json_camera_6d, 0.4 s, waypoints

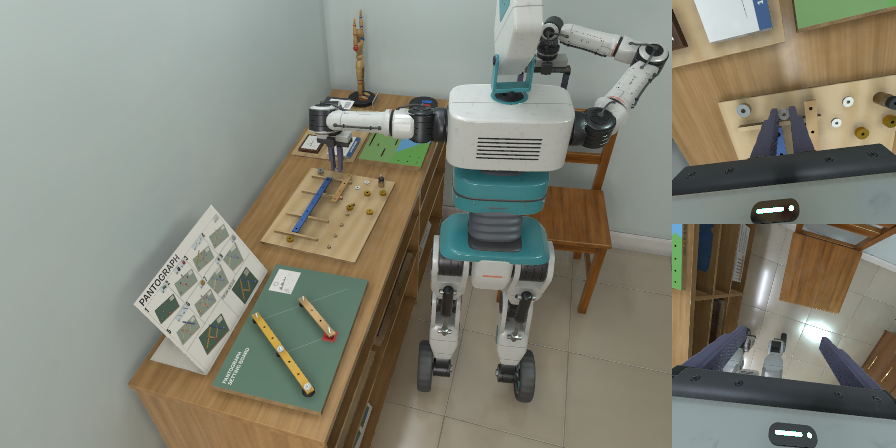R 701 -424 1938, 8 75 66, 98 5 -18, 128. L 4 -223 2206, 8 75 66, 92 20 -33, 19. Base. Camera 1344, -8 -75 -66
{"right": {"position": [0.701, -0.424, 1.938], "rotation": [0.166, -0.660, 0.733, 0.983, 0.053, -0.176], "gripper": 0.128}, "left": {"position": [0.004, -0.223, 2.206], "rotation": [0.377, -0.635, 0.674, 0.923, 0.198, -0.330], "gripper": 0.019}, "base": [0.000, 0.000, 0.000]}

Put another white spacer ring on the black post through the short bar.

{"right": {"position": [0.701, -0.424, 1.938], "rotation": [0.166, -0.660, 0.732, 0.983, 0.053, -0.176], "gripper": 0.128}, "left": {"position": [-0.030, -0.206, 2.126], "rotation": [0.415, -0.622, 0.664, 0.907, 0.221, -0.359], "gripper": 0.011}, "base": [0.000, 0.000, 0.000]}
